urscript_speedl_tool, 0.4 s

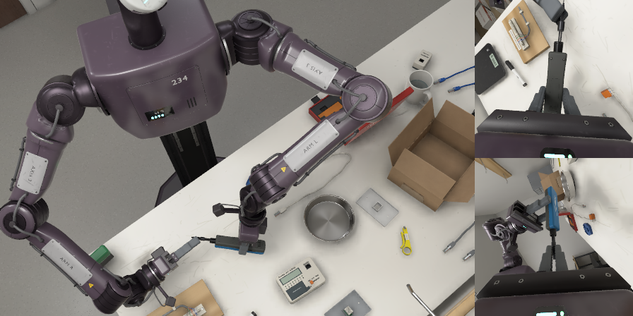R -229 1243 402, 79 0 61, -17 96 23, 6. L -99 1267 399, -23 93 -28, 3 30 95, 33. Base. Camera 2151, -8 88 46, 100 9 0

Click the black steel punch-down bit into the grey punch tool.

speedl(in_tool([0.010, 0.000, 0.010, 0.00, 0.00, 0.00]), a=5) # right
rq_move(255) # right
speedl(in_tool([0.000, 0.000, 0.000, 0.00, 0.00, 0.00]), a=5) # left
rq_move(253) # left
set_base([0.000, 0.000, 0.000])
